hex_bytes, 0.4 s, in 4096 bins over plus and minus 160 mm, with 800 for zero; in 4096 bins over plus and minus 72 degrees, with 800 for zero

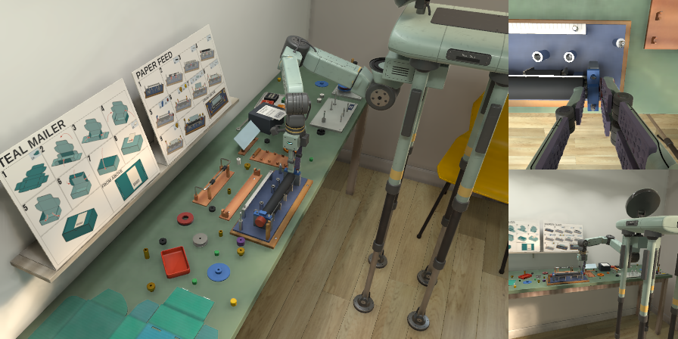R 133 949 1270, 0 100 0, 42 0 91, 20. Base. Camera 1826, 0 61 80, 100 0 0

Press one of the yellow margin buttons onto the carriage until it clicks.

7F97F47E7800800800D5D800800800
